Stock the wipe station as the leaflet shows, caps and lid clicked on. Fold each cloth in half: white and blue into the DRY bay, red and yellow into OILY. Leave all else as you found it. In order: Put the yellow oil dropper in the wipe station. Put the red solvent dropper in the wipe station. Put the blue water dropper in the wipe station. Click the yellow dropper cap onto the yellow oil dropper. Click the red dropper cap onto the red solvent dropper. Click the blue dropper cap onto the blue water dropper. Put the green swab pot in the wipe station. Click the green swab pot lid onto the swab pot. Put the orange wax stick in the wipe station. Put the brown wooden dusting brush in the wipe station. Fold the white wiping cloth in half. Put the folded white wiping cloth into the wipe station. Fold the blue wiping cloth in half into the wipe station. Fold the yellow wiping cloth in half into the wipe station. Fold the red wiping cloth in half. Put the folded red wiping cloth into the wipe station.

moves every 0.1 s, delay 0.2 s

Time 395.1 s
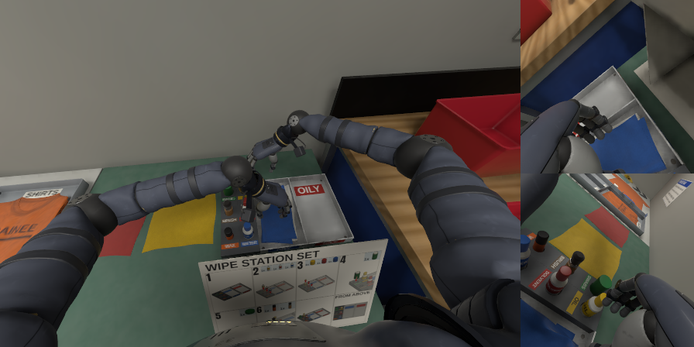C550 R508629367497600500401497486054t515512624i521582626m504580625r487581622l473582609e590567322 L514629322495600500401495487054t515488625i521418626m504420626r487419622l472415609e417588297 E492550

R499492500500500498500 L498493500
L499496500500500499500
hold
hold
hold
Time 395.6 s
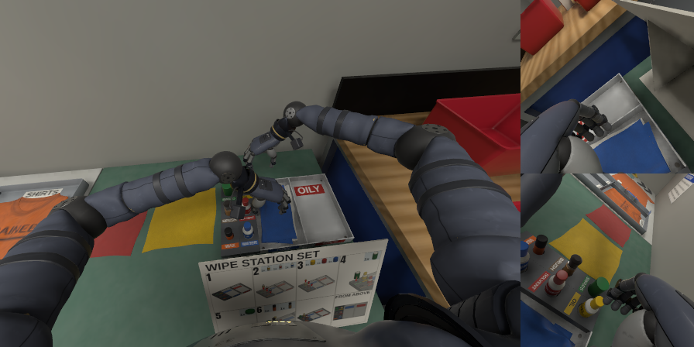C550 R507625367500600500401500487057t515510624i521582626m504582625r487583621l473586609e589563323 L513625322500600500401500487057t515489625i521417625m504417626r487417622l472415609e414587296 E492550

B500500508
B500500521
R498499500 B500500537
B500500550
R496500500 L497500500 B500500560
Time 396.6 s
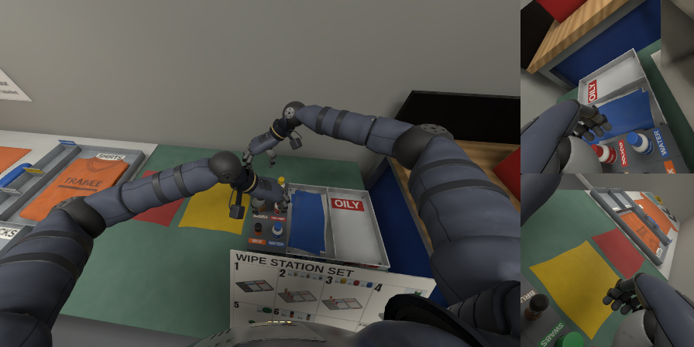C550 R506625368500600500401500487057t515510624i521582626m504582625r487583621l473586609e588563323 L513625322500600500401500487057t515489625i521417625m504417626r487417622l472415609e414587296 E492550

B500500549
B500500537
B500500523
R503499500 L502500500
R503500500 L502500500
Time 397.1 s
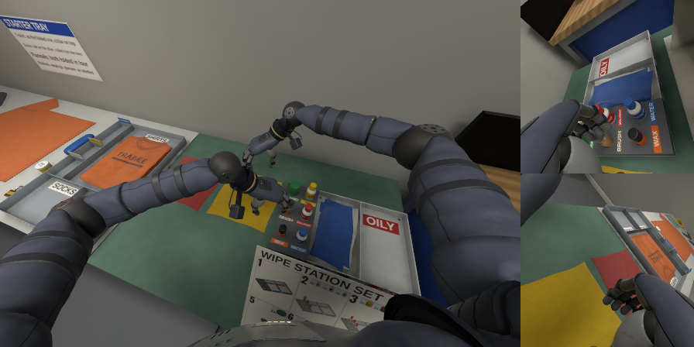C550 R507625368501600500401501487057t515510624i521582626m504582625r487583621l473586609e588563323 L513625322500600500401500487057t515489625i521417625m504417626r487417622l472415609e415587296 E492550

R502500500
hold
hold
R499500500 L499500500
R499501502500502500500 L496501503500502500500
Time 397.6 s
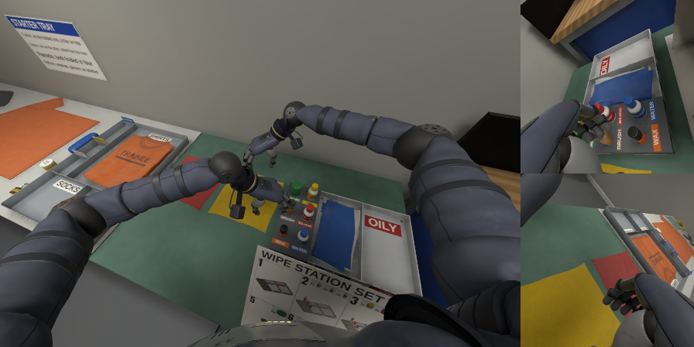C550 R507625368500600500401500487057t515510624i521582626m504582625r487583621l473586609e588563323 L513625322500600500401500487057t515489625i521417625m504417626r487417622l472415609e414587296 E492550

R499503505500504500500 L492503506500504500500
R498505508500506500500 L488504509500506499500
R496506511500508501500 L484506512500508499500
R495507514500511501500 L480508516500510500500
R496509516500513500500 L477509518500512500500
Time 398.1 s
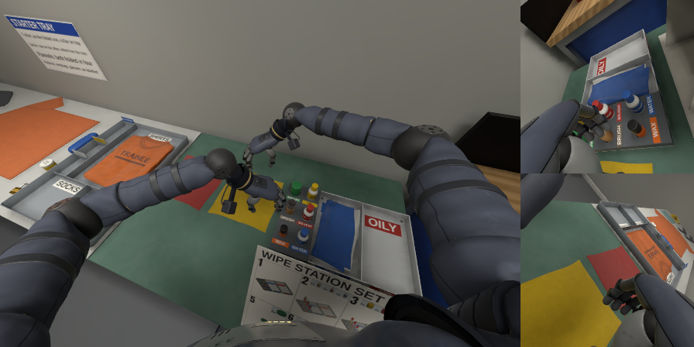C550 R506627371500600500400500496057t515510624i521582626m504582625r487583621l473586609e587564323 L508627326501600500400501496057t515489625i521417625m504417626r487417622l472415609e412587295 E492550

R496511516501514500500 L474509520500514499500
R495513517501515501500 L472511521500515499500
R495515516500515501500 L474513520500515500500
R495517515500514501500 L477516518500515500500
R496522514501512501500e489506502 L480522516500512500500
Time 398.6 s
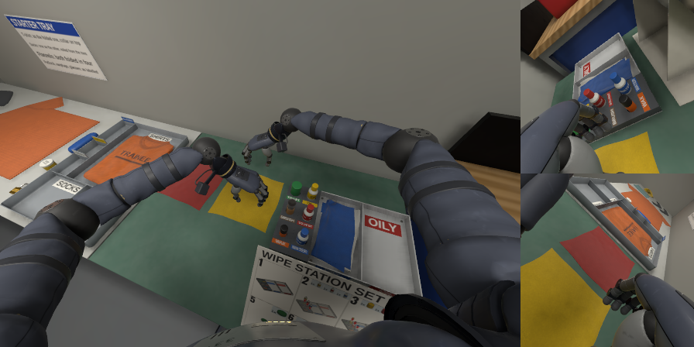C550 R503634380499600500403499523057t515510624i521582626m504582625r487583621l473586609e583567324 L494633337502600499403502522057t515489625i521417625m504417626r487417622l472415609e411586294 E492550

R497527513501509500500 L484529513500509500500
R497531509 L489533509
R498534505 L493535505
R500533502 L497534501
R500530501 L500531500e508509498
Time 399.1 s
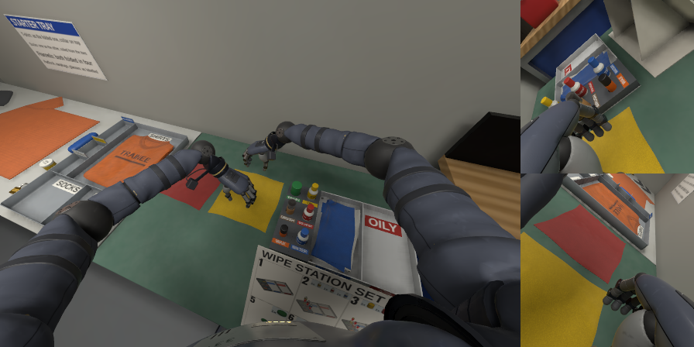C550 R501649386498600500406498535057t515510624i521582626m504582625r487583621l473586609e575575324 L486649343502600499407502536057t515489625i521417625m504417626r487417622l472415609e416591294 E492550

R500526500 L501526500
R500523499 L500522500
R500519500 L499519500
R500515500 L500515500
R500510500500501500500 L500510500
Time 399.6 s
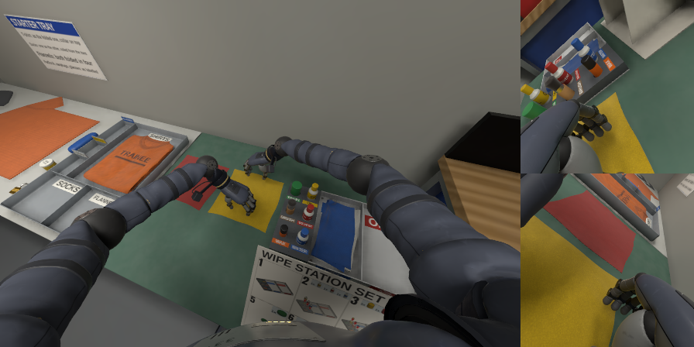C550 R501663386498600500406498535057t515510624i521582626m504582625r487583621l473586609e568584321 L486663343502600499406502535057t515489625i521417625m504417626r487417622l472415609e421596293 E492550

R500507499 L500507499
R500503500
L500501500
hold
hold
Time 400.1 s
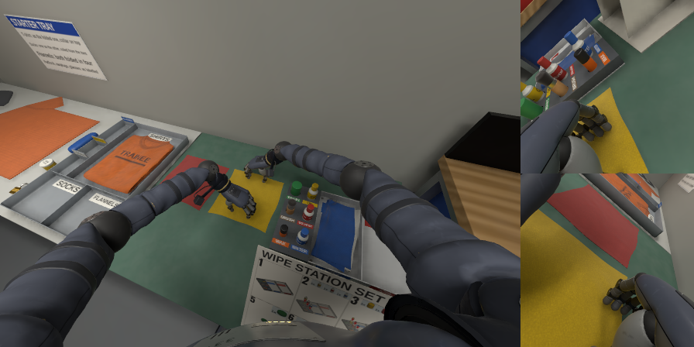C550 R502667386498600500407498536057t515510624i521582626m504582625r487583621l473586609e566587320 L486667343502600499406502535057t515489625i521417625m504417626r487417622l472415609e422597293 E492550

R500500500
R500501500 L500501500
R500503500 L500502500
L500503500
R500503500 L500504500t500501500
R500504500
hold
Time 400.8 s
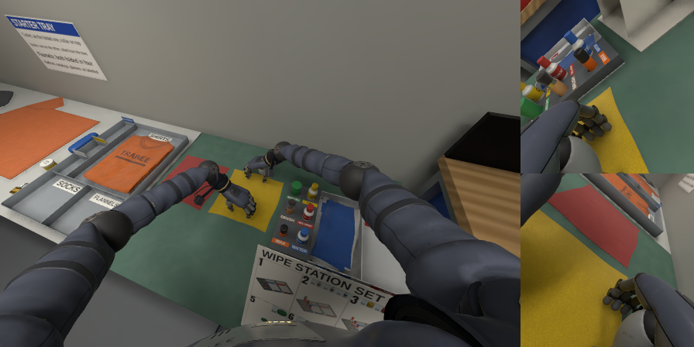C549 R501667387498600501407498536058t515510624i521582626m504582625r487583621l473586609e565587321 L486667343502600500406502535057t515489624i521417625m504417626r487417622l472415609e422598294 E492550

R500505500t500501501
Rm500501500 L500504500
Rt500502501
Rt500502500 Lm499499500
Rt500501500m500499500r500498500l500497500
Rt500505500i500497500m500498500r500494500l500494500 Lt500499500
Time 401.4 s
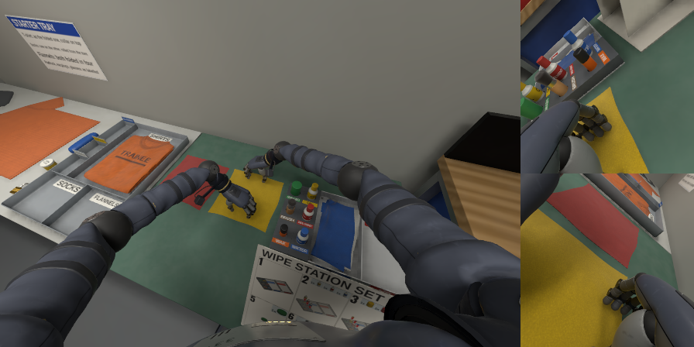C549 R501667387499600500407499536058t515510625i521582626m504583625r487583621l473586609e564587321 L486667344501600500406501535058t515490624i521417625m504418625r487417622l472415609e422598294 E492550

Rt500509499i500495499m500497499l500494500 Lt500496500i500504500m500504500r500504500l500503500
Rt501513499i500493499m500496499 Lt500488500i500512500m500512500r500512500l500511500
Rt501514498i500494499m500496499r500497500l500497500 L499505500r500512500
Rt501514499i500495500m500495500r500496500l500497500 Lt500499500i500512500m500513500r500513500l500510500
R499504500t500514499i500496500m500496500r500496500l500496500 L500505500t500501500i500512500m500513500r500511500l500511500
R498504500t500514499i500496500m500496500r500496500l500496500 Lt500494499i500502499m500501499r500504500l500506500
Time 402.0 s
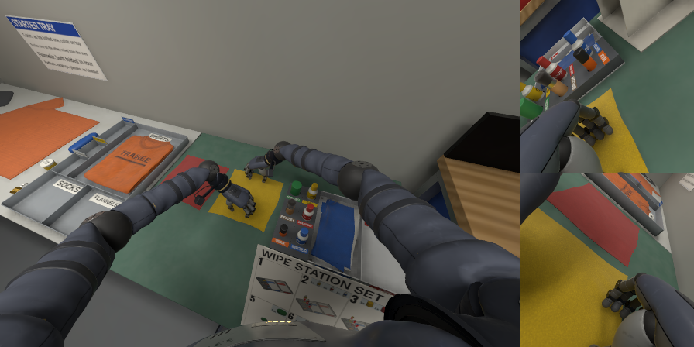C549 R502667387499600500407499536048t515514624i521575625m504579624r487577622l473578609e564587321 L486667344501600500406501535046t515488625i521427626m504426626r487428622l472425610e422598294 E492550

Rt500514498i500496500m500496500r500496500l500496500 Lt501486499i500503499m501501499r500502500l500504500
Rt500514498i500496500m500496500r500496500l500496500 L496505501t501480498i500504498m501502498r500501500l500502500
Rt500513498i500496500m500496500r500496500l500496500
R497504500t501513498i500496499m500496500r500497500 Lt501484498i500505499m500504499
R499504500t501512498r500497500l500497500 L503505499t501485498i500504500m500503500r500503499l500502500
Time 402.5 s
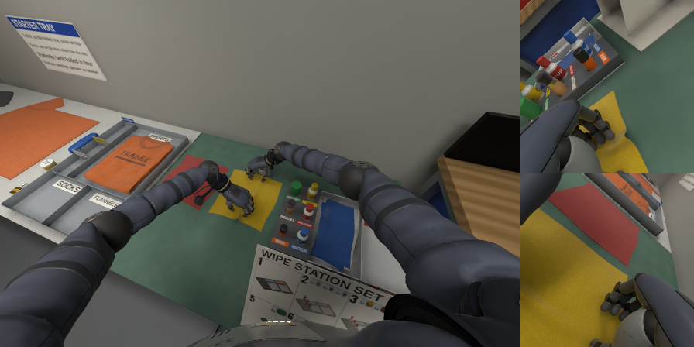C549 R502667387499600500407499536035t515520624i521569625m504572624r487570622l473572609e565587321 L485667344501600500406501535036t515484624i521435624m504432625r487435622l472433610e422597294 E492550

Rt501511499i500497500m500497500r500497500l500497500 Lm500503500l500503500
R499505500t501510499i500497500m500497500r500497500l500497500 Lt501488498i500503500m500503500r500504500l500504500
Ri500497500m500496500r500497500l500497500 Lt501488498i500503499m500503500r500504500l500504500
Rt500508498i500497499m500496499r500497500l500497500 Lt501490498i500504499m500503500r500504500
Rt500509498i500497500m500496500r500497500l500497500 Lt501493499m500503500r500504500l500503500
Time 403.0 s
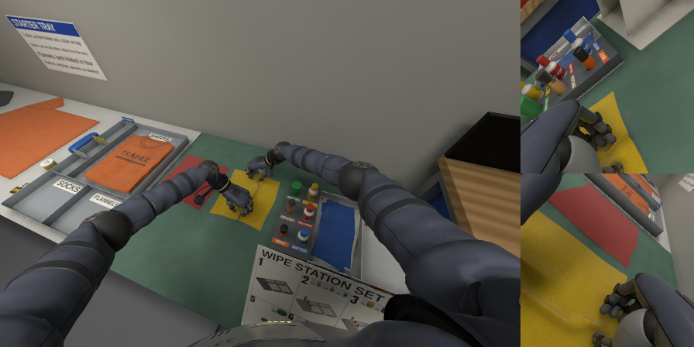C549 R502667387499600501407498536023t516528623i521564624m504568625r487566622l473568609e565587321 L486667344501600500406501535020t515473623i521441624m504436624r487439622l472437610e422598294 E492550

Rr500497500l500497500 L500504500t500495499i500503500m500503500
R498504499i500498500m500498500 L499505500t500496500i499503500r500503500l500503500
Rt500508499i500498500m500497500r500498500l500498500 Lt500496499i499503500m500503500r500503500l501503500
Rt500505499i500498500m500497500r500497500l500497500 L498506501t500496499i500503500
R500504499i500498500 L498506501m500503500r500503500l500503500
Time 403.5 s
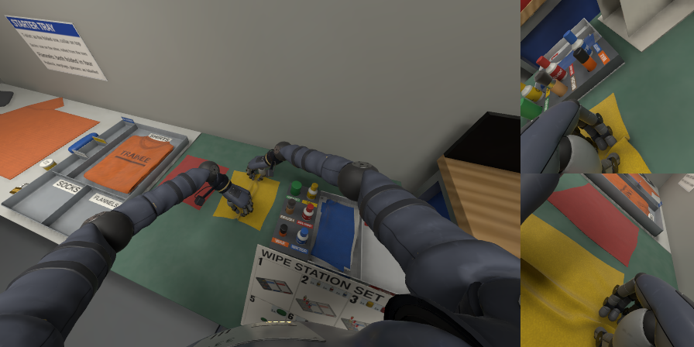C549 R501667387498600501407498536011t516536622i521560624m504563624r487562622l472564609e565587321 L487667343502600499406502535008t516466622i521444624m504440624r487443622l472442610e423598293 E492550

R500505499t500503499i500497500m500497500r500497500l500497500 Lt500500501
R500506500 L497505501t500502501i500501500r500502500
Rr500498500l500498500 Lt500503502i500500501m500501501l500501500
Rt500500501 Lt500503501r500502500l500502500
Rt500499501r500498500l500498500 Lt500504501
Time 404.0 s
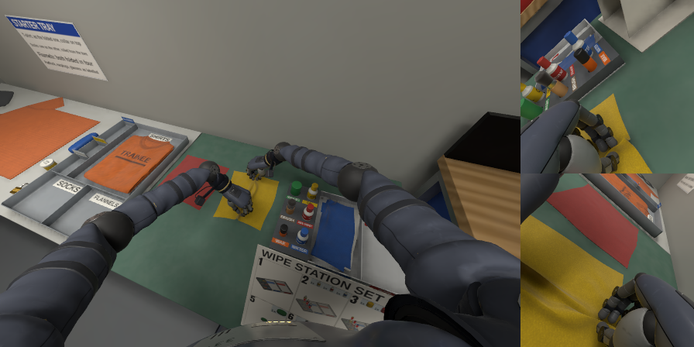C549 R501667387498600501407497536003t516540621i521557624m504560624r487558622l472560609e564588321 L487667343502600499406503535005t515464622i521445624m504443624r487447622l472445610e423598294 E492550

Rt500497502i500501501 Lt500503501m500501500r500502500l500502499
Rt499496502
Rt499495502m500499501r500499500l500499500 Lt500503501
R502506499t499497501r500498500l500499500 Lt500501500i500501500m500502500r500501500
R502505499t500502500i500498500m500497500l500498500 Lt500497500i500503500m500503500
Rt500506498i500496499m501496499 L497505501t501492498i499505499m500504499
Lt501490498i499506498m500504499l500501500
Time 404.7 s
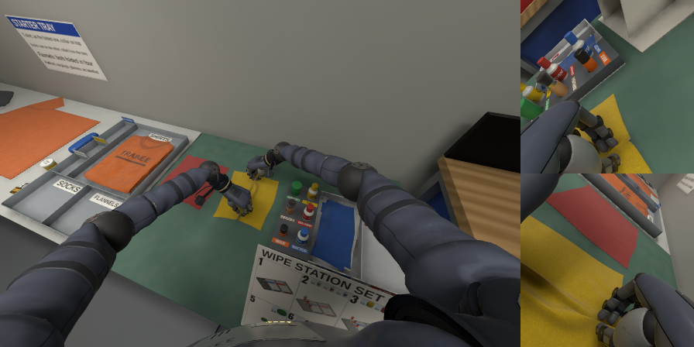C549 R501667387498600501407497536004t516539623i521557625m504560625r487554622l472557609e564588321 L487667343502600499406503535006t515466623i521446625m504444625r487450622l472448609e423598294 E492550

R502505499t500506498i500495498m501495499r500499500l500499500 L496504501i499507498m500504499r500502500l500502500
L497504501t501493498m500504499
Rr500499500 Li500508497r501503499l501502500
Ri500495499r500499500l501499500 Lt501492497i500509497m500504499l501502500
hold
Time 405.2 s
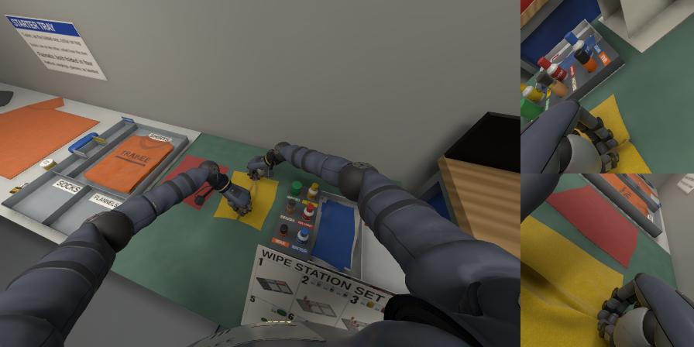C549 R501667387498600501407497536000t516544621i521555624m505556624r487553622l472555609e565588320 L487667343502600499406503535000t516462623i521447625m504447625r488453621l473450609e422598293 E492550

Rm500498500r500499500 Lr500501500
Rr500499500l500499500
Rt501503499i500495498 L497504500
Rm500498499r500499500l500499500 Lt501491497
hold
R502503499 L497502500m500503499
R502500499 L497499500
R501496499 L498496501i499508497
R501493500 L500492501
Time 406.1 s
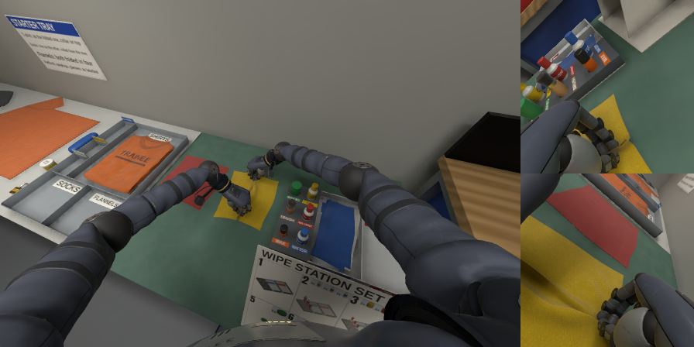C550 R501667386498600500407498536000t516545621i521554624m505554624r487551622l473553609e565587320 L486667343502600499406502535000t516463623i521448625m504448625r488453621l473451609e422598293 E492550

R500489500 L501489500
R500487499i499496499 L500489499
R500487500t501503499 L499489499
R500491500t499496503i500498501m499498501r500496500l500496500 L500491500
Rm499498502
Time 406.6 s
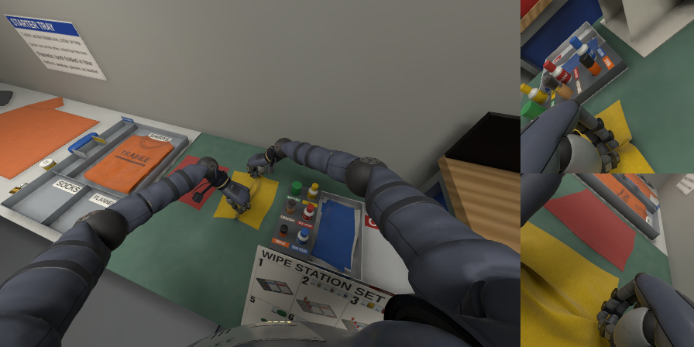C550 R502662386498600501407498536000t515545621i521554624m505553624r487551622l473553609e569584321 L486661343502600499406502535000t516463623i521448625m504448625r488453621l473451609e420596293 E492550

Ri500497501r501500500l500501500
R500500500t500498501i500499500m500503500r500507500l500505500 L500500500
R498500500t501488500i500510499m500513500r499520502l499514500
R496501500t501480500i500519499m500518500r500519500l500518500
R495501501t500474500i500525501m500525500r500526500l500525500
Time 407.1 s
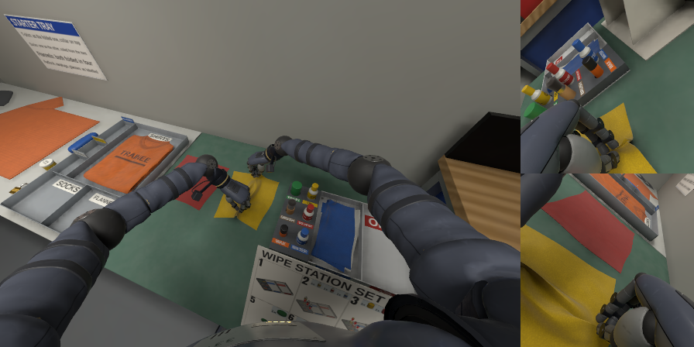C550 R501660386498600500407498536001t515538624i521553626m504555625r487556622l472556609e569583322 L486660343502600499406502535000t516463623i521448625m504448625r488453621l473451609e419595293 E492550

R495501501500500499500i500518500
Rt500489500i500512500m500512500r500512499l501512500
R499500500l500506500
hold
hold
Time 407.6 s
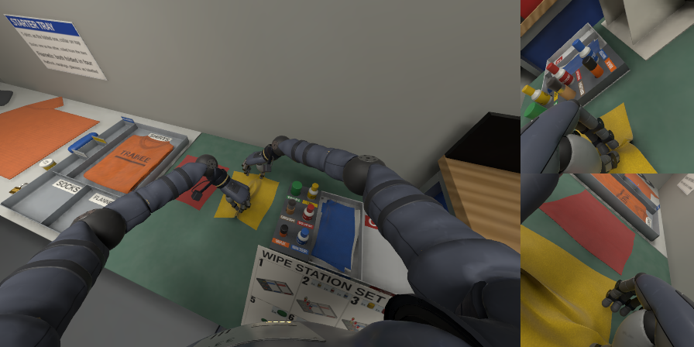C550 R499661387499600500407499536052t515513624i521580625m504581625r487581621l473582610e567583322 L486660343502600499406502535000t516463623i521448625m504448625r488453621l473451609e420595293 E492550

hold
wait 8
R500504500
R501509500
R500511499
R500510499
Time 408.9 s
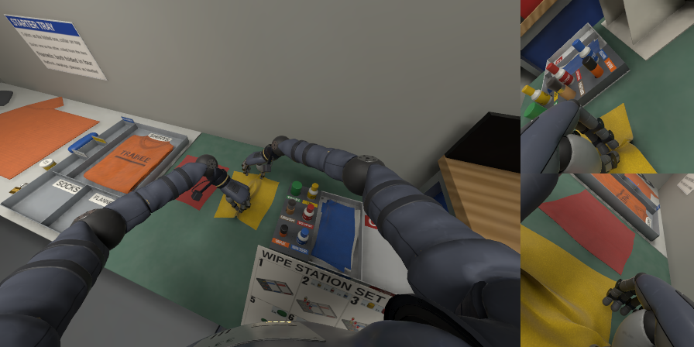C550 R499662387499600500407499536054t515512624i521581625m504581625r487582621l472584610e566585321 L486660343502600499406502535000t516463623i521448625m504448625r488453621l473451609e420596293 E492550

R500508500
R500506500
R500503500
hold
hold
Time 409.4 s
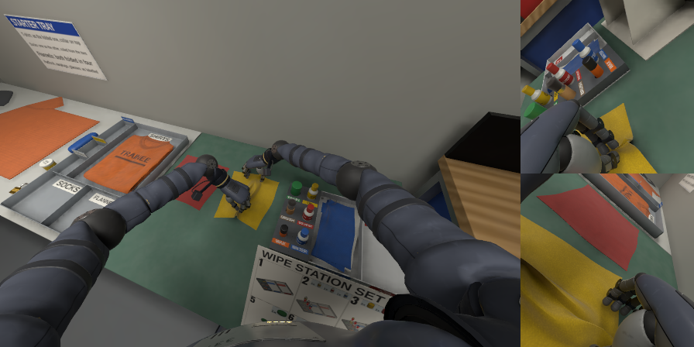C550 R499667386499600500407499536054t515512624i521581625m504581625r487582621l472584610e563587320 L486660343502600499406502535000t516463623i521448625m504448625r488453621l473451609e420595293 E492550

hold
R501502500
R500503500
R500504499
hold
R501505499m501501500
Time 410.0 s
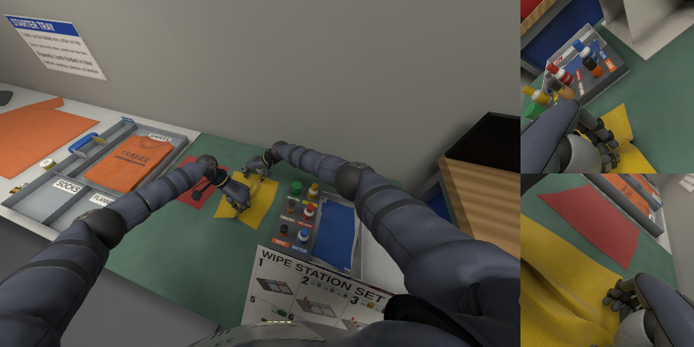C550 R499667387499600500407499536054t515512624i521581625m504581625r487582621l472584610e563587320 L486660343502600499406502535000t516463623i521448625m504448625r488453621l473451609e420596294 E492550

hold
hold
R500505499m500501500
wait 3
Rt500505500i500496500m500497500r500496500l500497500
Rt500512500i500488500m500489500r500488500l500490500
Rm500489500l500490500
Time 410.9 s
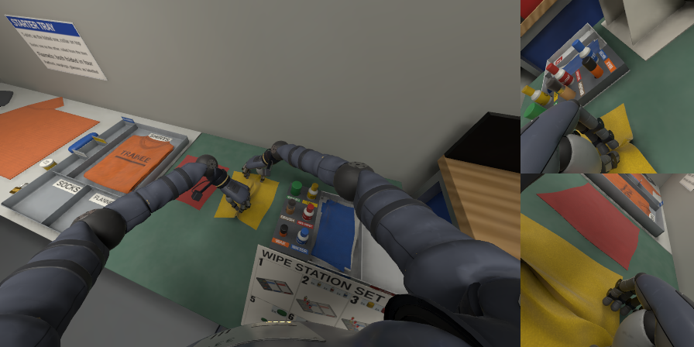C549 R499667387500600500407499536054t515512624i521581625m504581625r487582621l472584610e562587321 L486660343502600499406502535000t516463623i521448625m504448625r488453621l473451609e420596294 E492550

Rt500501500i500487500m500488500r500488500l500490499
Ri500488499m500489500r500490500l500490499
Rt500513498i500494498m500499499r500496500l500495500
R501506499t502527495i499489496m500498498r500498500l501497500
Rt503537491i499485495m500497498l501499500
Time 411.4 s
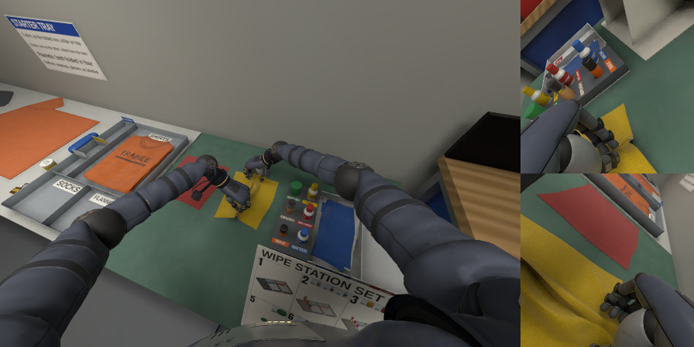C549 R499667387499600501407499536041t515513625i521570626m504567625r487567621l472570609e562587321 L486660343502600499406502535000t516463623i521448625m504448625r488453621l473451609e419596294 E492550

Ri499489497
Rt502521493i500491498m500493499r500496500l500496500
R500504500t500510497i500492498m500494499r500494500l500494500
R501504499i500491498m500494500r500494500l500494500
R501505499m500495500r500495500l500495500
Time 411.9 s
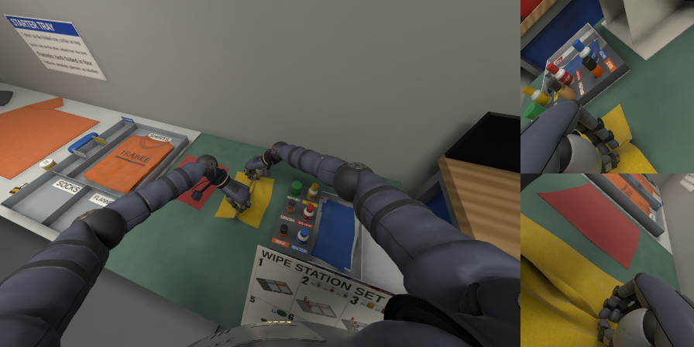C550 R499668387499600501407499536002t517542619i521556622m504561623r487563621l473565609e562588320 L486660343502600499406502535000t516463623i521448625m504448625r488453621l473451609e420595293 E492550

Rt500507498i500491498r500496500l500496500
Rt500504499i500493498m500497500r500496500l500496500
Rt499501500i500495499m500498500
R501506498t499499502i500496500m500499501r500497500l500497500
Rt499496502i500498500m500500501
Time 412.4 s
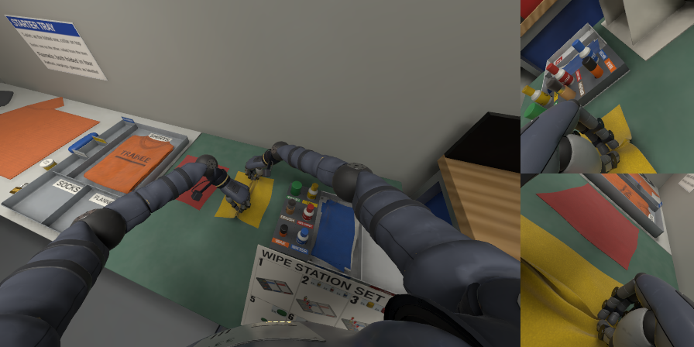C549 R499668387499600501407498536000t517542620i521555623m504557623r487556622l472557609e562588320 L486660343502600499406502535000t516463623i521448625m504448625r488453621l473451609e420596294 E492550

Rt499495502i500499500r500498500l500498500
Rt499496502i500500501m500500501r500498500l500498500
Rt499495502
Rt499494502i500501501m500501501
Ri500501501m500501501r500498500l500499500
Rt499494502
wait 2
Rl500499500
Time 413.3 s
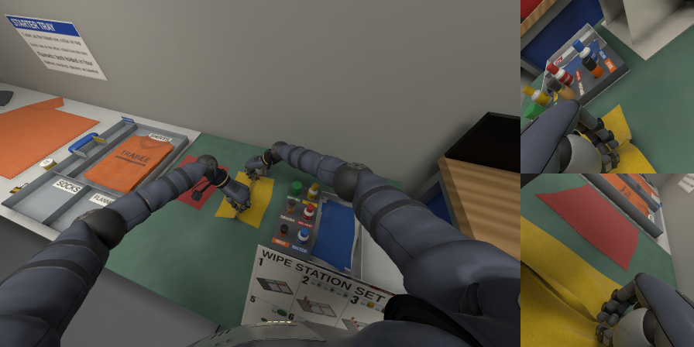C549 R499667388498600501407498536002t516538622i521553625m504555624r487551622l472552609e562588320 L486660343502600499406502535000t516463623i521448625m504448625r488453621l473451609e420596294 E492550

Rt500496501i500501500m500500501
R503506498t500501500i500498499m500499500
R503505498t500505499i500496499m500498500
Rt501507498i500495498m500497499
R502504498i500494498r500499500
Rm500497499l500499500
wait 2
Rt500507498
hold
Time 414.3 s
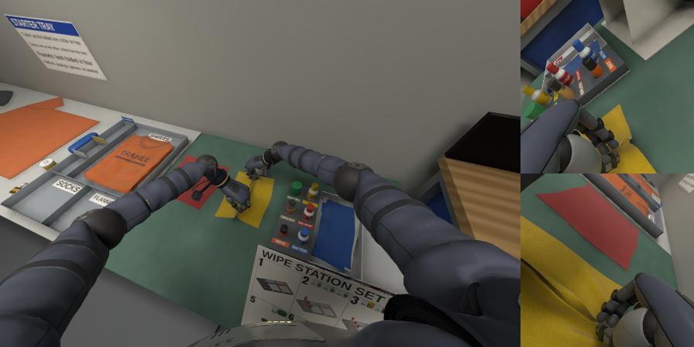C550 R499667387499600501407498536000t516539622i521553625m504555625r487550622l472551609e562588320 L486660343502600499406502535000t516463623i521448625m504448625r488453621l473451609e420596294 E492550

hold
R502501498r500499500 L500499500
R502499498 L500498500
R502495499i499493498 L500497500
R501491500m500497499 L500496500
R500488500 L500495500
R500486500m500497499r500499500l501499500 L500495500
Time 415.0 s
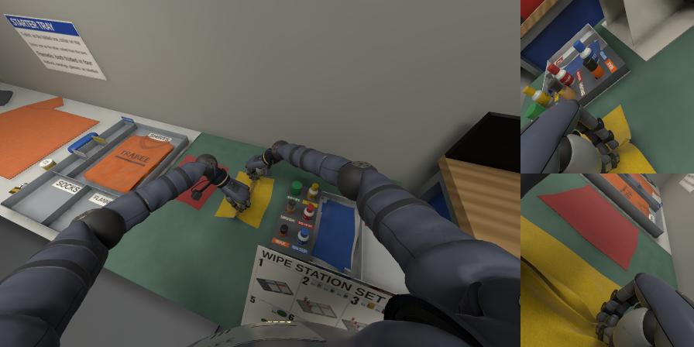C550 R500665386499600500407499536000t516539623i521553625m504554625r487549622l472551609e565586320 L486659343502600499406502535000t516463623i521448625m504448625r488453621l473451609e419595293 E492550

R500486500t501508498 L500495500
R500487500i500493498 L500495500
R500488500m501497499 L500496500
R500490500t500509497m501496499r500499500l500499500 L500496500
R500492500t500509497i499492497 L500497500
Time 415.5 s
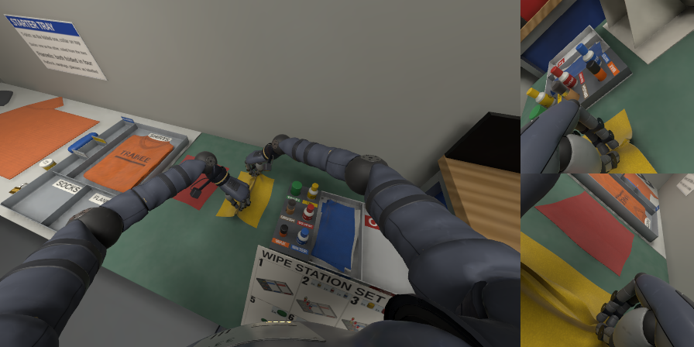C550 R500658387499600500407499536000t516539623i521553626m504553625r487548622l473550609e569582322 L486656343502600499406502535000t516463623i521448625m504448625r488453621l473451609e418594294 E492550

R500493500 L500497500
R500495500t500510497
Rm500496498
hold
hold
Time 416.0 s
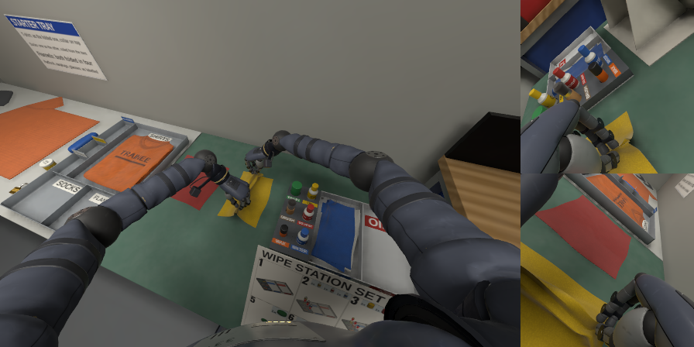C550 R500655387499600500407499536000t516539623i521553626m504553625r487547622l473549609e570581322 L486655343502600499406502535000t516463623i521448625m504448625r488453621l473451609e418594294 E492550

Ri500491497
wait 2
Rm500495498
Rt500507497i499495498m500499499r500503500l499503501
Rt499494500i499509501m500511501r499514502l497511502
Rt499478501i499525501m500520501r499530502l498529502
Rt499473501i499526500m500524500r499530501l500531500
Ri500518499r501519499
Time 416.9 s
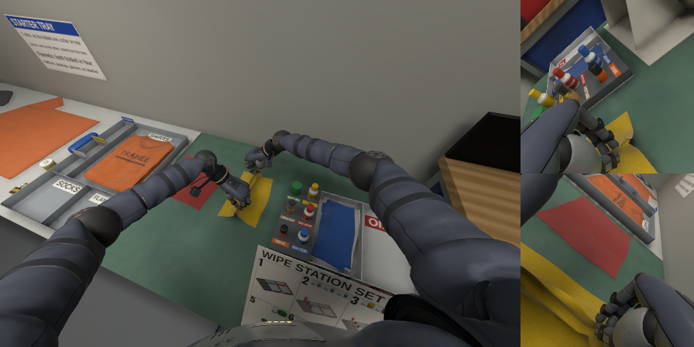C550 R500655387499600500407499536004t516537623i521555626m504557625r487555623l471555611e570581322 L486655343502600499406502535000t516463623i521448625m504448625r488453621l473451609e418594294 E492550

Ri500512499m500513500r502508498l502510498
Rt500496500m500507500r501505498l501505499
Rm500505500l501503499
hold
hold
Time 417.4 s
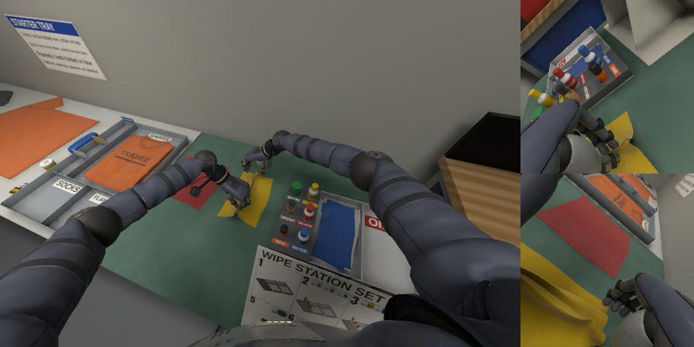C550 R499655387499600500407499536056t515511624i521582626m504582626r488581622l472585610e570581322 L486655343502600499406502535000t516463623i521448625m504448625r488453621l473451609e418594294 E492550

Rr500501500
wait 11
R497504500500500499500t500496500i500504500m500504500r500504500l501502500
R494508501499500498500
R492510501499500498500t500496500
R493510501499500498500l500501500
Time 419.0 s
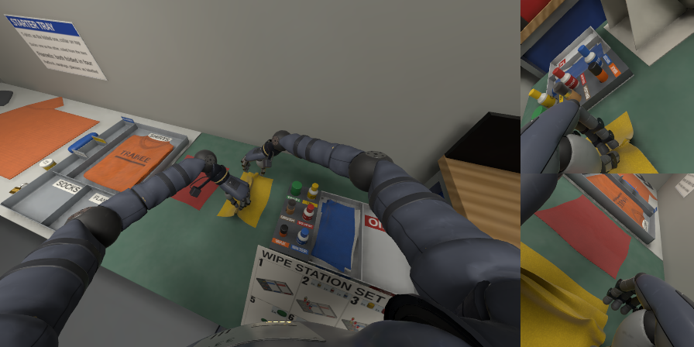C550 R499656387500600500407500536061t515509625i521585626m504585625r487585621l473587609e567582322 L486655343502600499406502535000t516463623i521448625m504448625r488453621l473451609e418594294 E492550

R495511501l499502500
R496511501500500499500
R498512500
R499511500
R500509500
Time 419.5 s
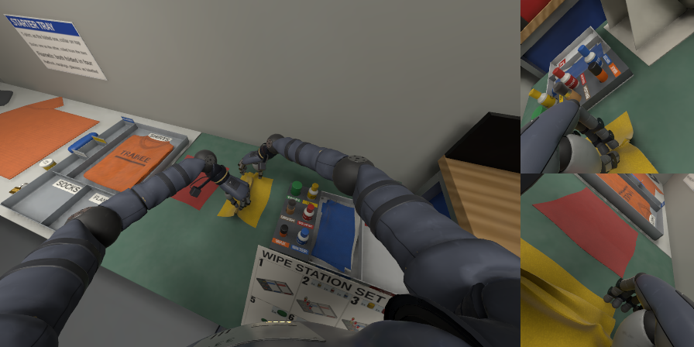C550 R496662387503600499407503536065t515507625i521587626m504587625r487587621l472590609e559585321 L486655343502600499406502535000t516463623i521448625m504448625r488453621l473451609e418594294 E492550

R500507500
hold
hold
hold
R500500500
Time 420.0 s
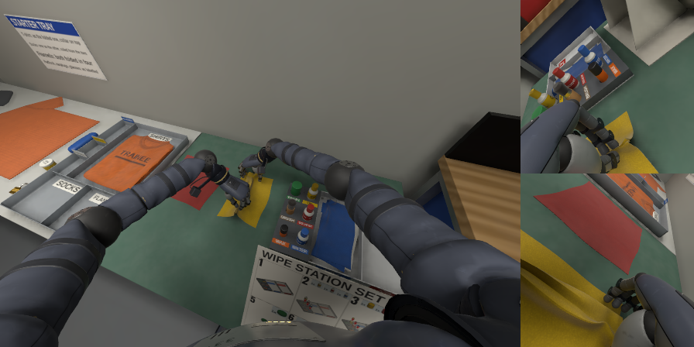C550 R496666387503600499407503536065t515507625i521587626m504587625r487587621l472590609e556587320 L486655343502600499406502535000t516463623i521448625m504448625r488453621l473451609e418594294 E492550

Rt500504500i500498500m500496500r500496500l500497500
Rt500512500i500490500m500488500r500488500l500489500
Rm500488500r500488500l500489500
Rt500511500i500490500m500488500r500488500l500490500
Rt500510500i500487500m500488500r500488500l500489500
Rt500510500i500486500m500488500r500488500l500488500
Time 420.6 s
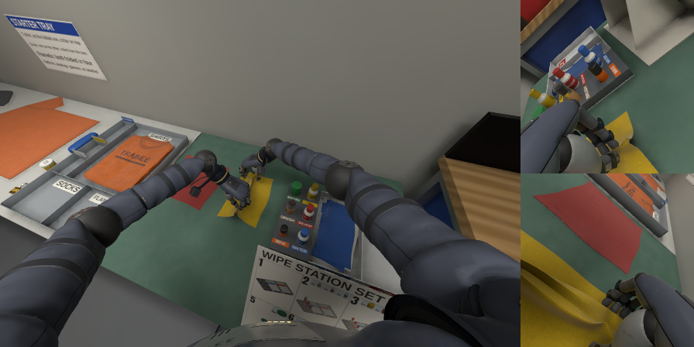C550 R496666387503600499407503536043t515518625i521577626m504575625r487575621l472578609e556587320 L486655343502600499406502535000t516463623i521448625m504448625r488453621l473451609e418594294 E492550

Rt500510500i500486500m500488500r500488500l500489500
Rt500510500m500494500r500495500l500495500
Rt500504500m500496500r500496500l500495500
Rt500504500
Rt500505498i500494498m500497499r500492500l500491500
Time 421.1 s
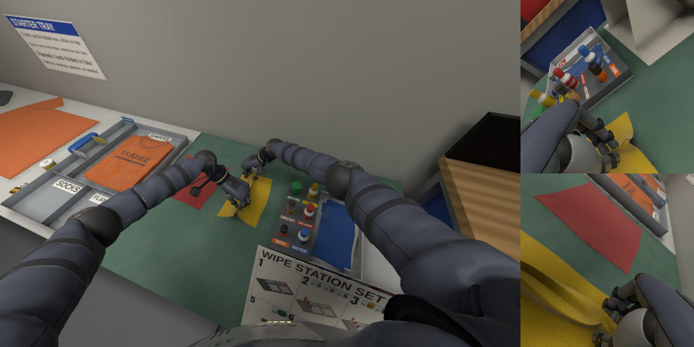C550 R496666387503600499407503536014t515531625i521560626m504561626r487561622l472565609e556587320 L486655343502600499406502535000t516463623i521448625m504448625r488453621l473451609e418594294 E492550

Rt501514495i500490497m501495498r500492500l501491500
Rt501515495i499489497m501494498r500493500
R501500499t501508497i499494498m500497499
Rt500502500i500498499
Rt500500501i500498499r500499500l500499500
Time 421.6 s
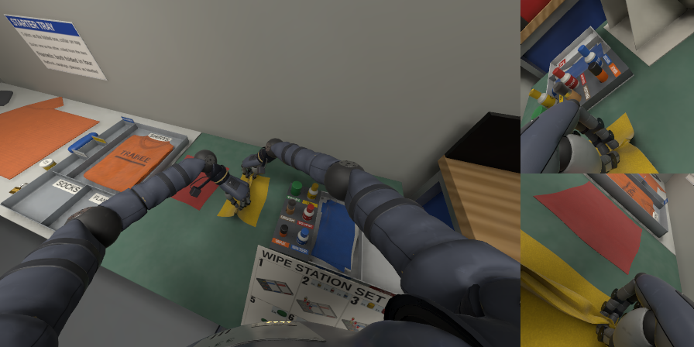C550 R496666387503600499407503536000t516540622i521554625m504556624r487553622l473554610e557587320 L486655343502600499406502535000t516463623i521448625m504448625r488453621l473451609e418594294 E492550

R501500500t500498501i500499500m500500501
R502500499t500498501r500499500
Rr500499500l500499500
R502500499t500499501r500498500
Ri500500501l500499500
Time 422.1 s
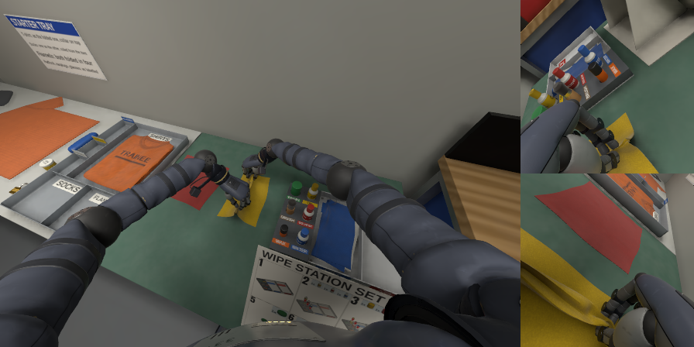C550 R497666387503600499407503536003t515537623i521553624m504556625r487551622l473553610e558587320 L486655343502600499406502535000t516463623i521448625m504448625r488453621l473451609e418594294 E492550

R502500500l500499500
Rm500499500r500499500l500498500
R501499499i500498500m500498500r500499500
R501499499
Rr500499500l500499500
